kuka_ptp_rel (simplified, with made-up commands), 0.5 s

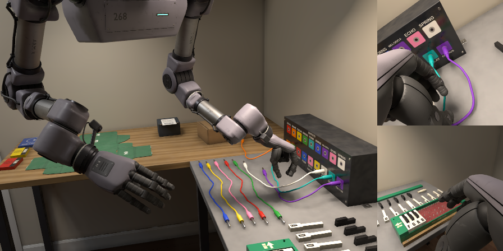R joints -43 5 135 51 -46 -11, 257 -131 252, 10 66 -75, 97 9 21, 96, tips 15 -12 123, 26 105 124, 5 106 125, -16 106 122, -40 102 103. L joints -33 4 102 -38 -56 89, 239 377 111, 8 -1 -100, -40 -92 -2, 22, tips 15 -28 125, 22 -66 125, 5 -65 125, -11 -40 66, -27 -37 59. Torso joints 685. Base. Camera 850 -471 596, -76 58 -29, 62 78 -6

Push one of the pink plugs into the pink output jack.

L: PTP_REL {A1 -1.39, A2 -0.26, A3 -1.21, A4 -0.90, A5 4.28, A6 -1.50}
L: GRIP(21.9)
